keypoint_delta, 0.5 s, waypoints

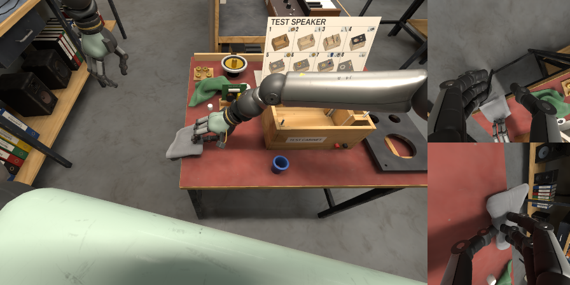R -41 556 367, -62 79 4, -79 -62 4, 3, tips 0 -12 144, 23 22 146, 0 9 148, -23 18 146. L -321 404 512, -1 100 0, 56 1 83, 40, tips 0 30 145, 23 -28 146, 0 -28 146, -23 -28 147. Base. Camera 1404, 0 85 53, 100 0 0

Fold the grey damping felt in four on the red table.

R531497498508504501513511500t500503499i500499500m500494497r500500500 L500500500498500496503500504t500500500i500500500m500500500r500500500 B500500500
